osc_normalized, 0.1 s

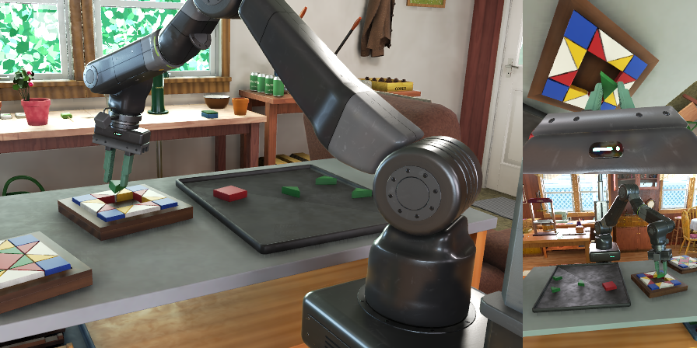R 713 263 944, 10 15 -98, 64 74 18, 28. Base. Camera -445 547 1278, 84 -47 -26, -48 -87 2

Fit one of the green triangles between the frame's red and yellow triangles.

[0.003, 0.032, -0.024, 0.003, -0.016, 0.059, 0.59, 0.000, 0.000, 0.000]
